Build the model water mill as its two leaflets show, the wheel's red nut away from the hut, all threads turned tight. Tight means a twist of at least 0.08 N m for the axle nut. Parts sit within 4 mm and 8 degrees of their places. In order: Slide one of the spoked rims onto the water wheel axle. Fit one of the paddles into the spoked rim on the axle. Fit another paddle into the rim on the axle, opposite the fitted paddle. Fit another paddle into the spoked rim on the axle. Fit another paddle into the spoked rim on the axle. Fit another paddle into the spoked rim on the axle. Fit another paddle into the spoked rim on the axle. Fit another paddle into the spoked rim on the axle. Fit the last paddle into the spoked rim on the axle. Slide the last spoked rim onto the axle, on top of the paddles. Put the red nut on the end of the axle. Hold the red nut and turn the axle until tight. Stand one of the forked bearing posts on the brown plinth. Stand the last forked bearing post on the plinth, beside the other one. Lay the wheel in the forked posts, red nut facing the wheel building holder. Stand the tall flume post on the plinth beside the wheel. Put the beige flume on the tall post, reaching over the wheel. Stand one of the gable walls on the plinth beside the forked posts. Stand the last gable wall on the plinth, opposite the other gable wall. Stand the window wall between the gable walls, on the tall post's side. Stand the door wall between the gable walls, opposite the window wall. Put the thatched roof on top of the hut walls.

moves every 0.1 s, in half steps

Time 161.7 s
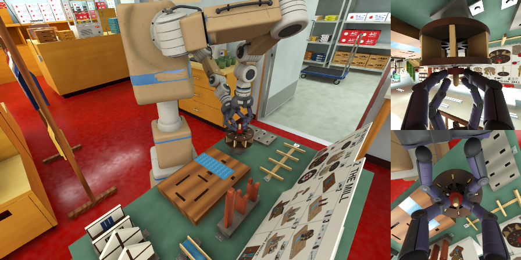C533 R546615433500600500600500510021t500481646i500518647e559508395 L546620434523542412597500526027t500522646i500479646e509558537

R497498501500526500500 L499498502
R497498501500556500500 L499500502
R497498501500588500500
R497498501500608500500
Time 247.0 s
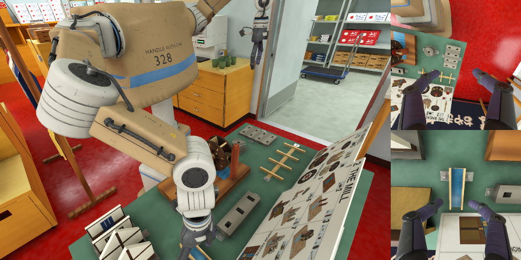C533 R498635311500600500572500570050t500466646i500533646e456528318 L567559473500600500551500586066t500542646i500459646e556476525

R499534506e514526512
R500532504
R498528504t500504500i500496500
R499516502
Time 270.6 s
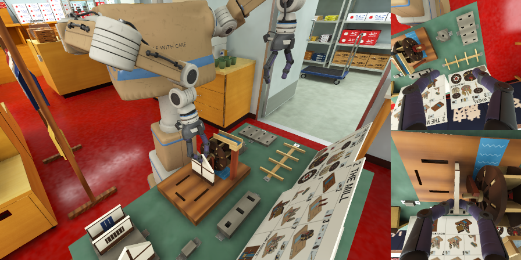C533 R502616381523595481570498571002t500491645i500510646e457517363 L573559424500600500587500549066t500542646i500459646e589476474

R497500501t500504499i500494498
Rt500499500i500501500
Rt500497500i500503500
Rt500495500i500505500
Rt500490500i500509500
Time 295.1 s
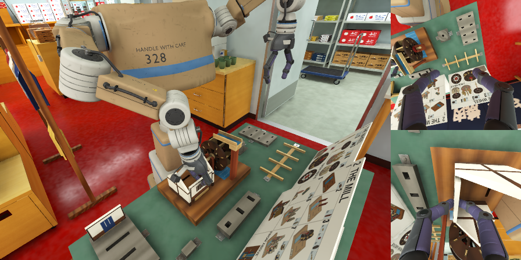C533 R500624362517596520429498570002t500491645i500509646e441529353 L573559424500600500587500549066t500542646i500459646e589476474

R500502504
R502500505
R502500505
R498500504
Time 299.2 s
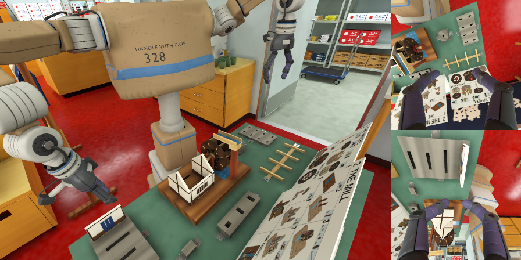C533 R435608335521595524429498570024t500479646i500520646e383514348 L572559424500600500587500549066t500542646i500459646e589476474

R428560487494502499500
R460552495
R485540499
R499522502497500501500
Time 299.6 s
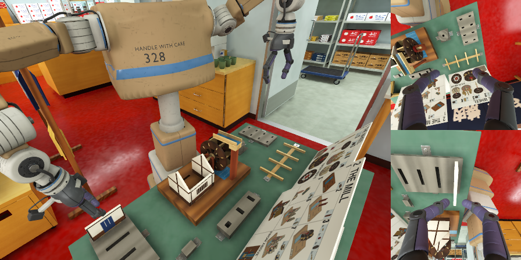C533 R427618334522595523429499571024t500479646i500520646e379519350 L572559423500600500587500549066t500542646i500459646e589476474

hold
hold
hold
R499498502
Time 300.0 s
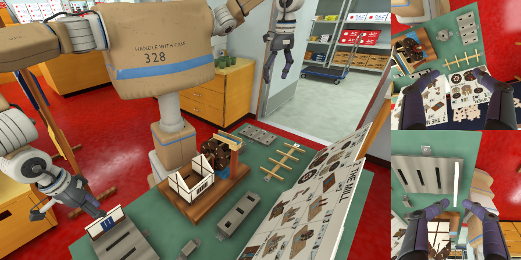C533 R427618334522595522429500571024t500479646i500520646e379520350 L572559424500600500587500549066t500542646i500459646e589476474

hold
hold
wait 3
R503496504
R504496505
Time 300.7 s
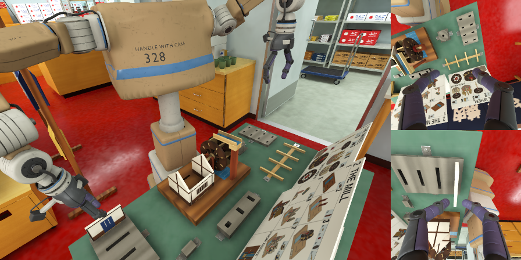C533 R428619334522595522429500571024t500479646i500520646e379520350 L572559423500600500587500549066t500542646i500459646e589476474

hold
hold
R498498504
R498500504
R499512502
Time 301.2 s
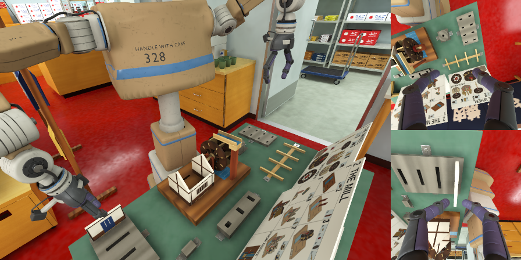C533 R428619334522595522429500571024t500479646i500520646e379520350 L572559423500600500587500549066t500542646i500459646e589476474

R502524501
R502532501
R501534503
R500534504
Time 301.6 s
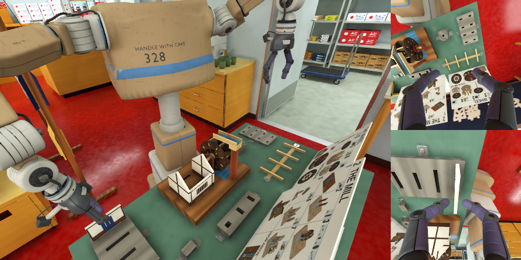C533 R428625334522595522429500571024t500479646i500520646e381524349 L572559423500600500587500549066t500542646i500459646e589476474

R498530504t500504500i500495500
R499518502
Rt500504500
Rt500504500i500495500
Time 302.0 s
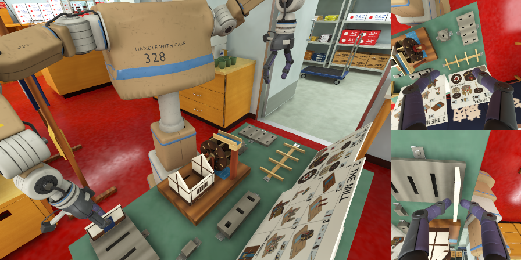C533 R428630334522595522429500571016t500483645i500516646e383526349 L572559423500600500587500549066t500542646i500459646e589476474

Ri500495500
Rt500504500i500495500
Rt500504500i500495500
Rt500504500i500495500
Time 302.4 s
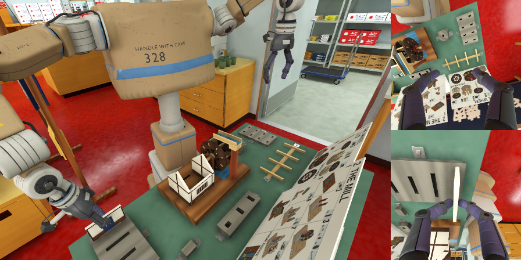C533 R428630334522595522429500571006t500488646i500511647e383526349 L572559423500600500587500549066t500542646i500459646e589476474

Rt500499500i500498499
Rt500505497i500490495
Rt500512494i500482490
Rt500516493i500478489
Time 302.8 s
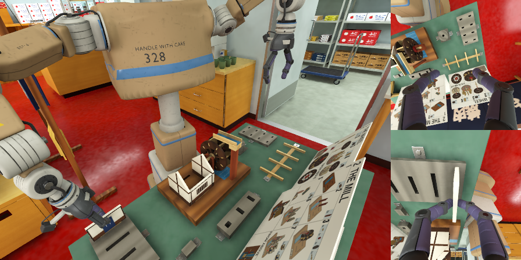C533 R428630334522595522429500571003t500489645i500508646e383526349 L572559423500600500587500549066t500542646i500459646e589476474

Ri500479489
hold
R501494503
R501482503
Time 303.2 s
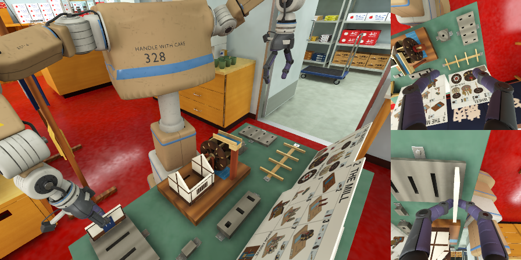C533 R428630334522595522429500571002t500490645i500508646e383526349 L572559423500600500587500549066t500542646i500459646e589476474

R501468503
R500458504e494470499
R504450509e491470500
R524438528e489472503
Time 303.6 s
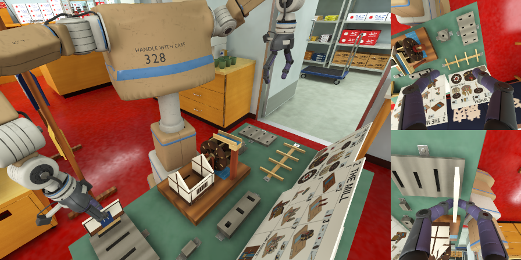C533 R428622335522595521429500571002t500490645i500508646e380521349 L572559424500600500587500549066t500542646i500459646e589476474

R545426551e496466500
R565428570499500502500e510468494
R580432580498500504500
R589440585498498504500
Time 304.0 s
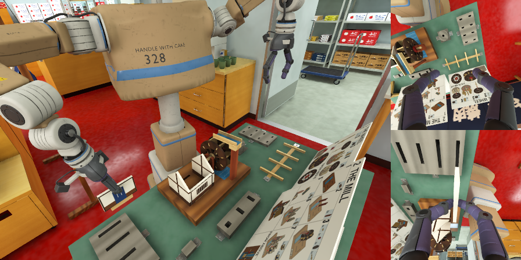C533 R441608347521596520430501571002t500490645i500508646e381515349 L572559424500600500587500549066t500542646i500459646e589476474

R595446586496498503500
R597458587
R597464585499500502500
R602474585498500504500e629484491
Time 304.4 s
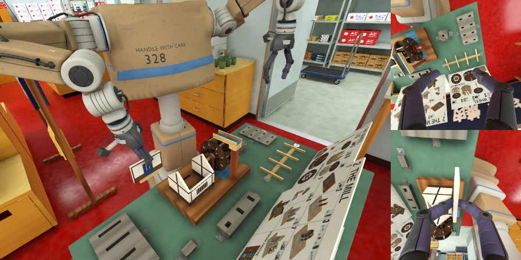C533 R461599364519597517429501570002t500490645i500508646e398511344 L572559424500600500587500549066t500542646i500459646e589476474

R604486582498500504500e640486504
R595504573498502504500
R577520559
R546528533
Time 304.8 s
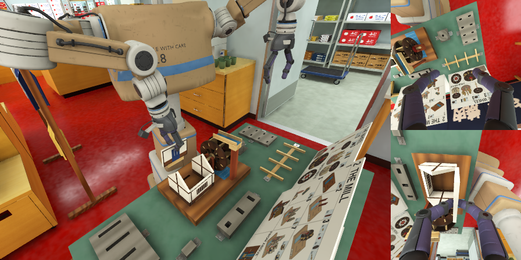C533 R481600379515598516430500571002t500490645i500508646e425511346 L573559424500600500587500549066t500542646i500459646e589476474

R514528512
R497518501
hold
R497500501
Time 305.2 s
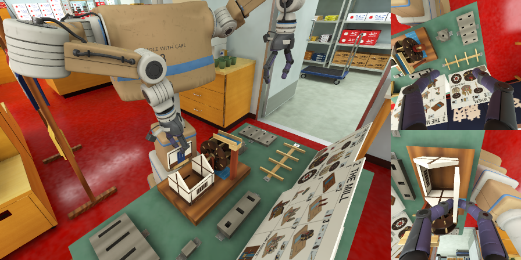C533 R483604380516597516430500571002t500490645i500508646e428514347 L572559424500600500587500548066t500542646i500459646e589476474

hold
hold
hold
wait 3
R496498500
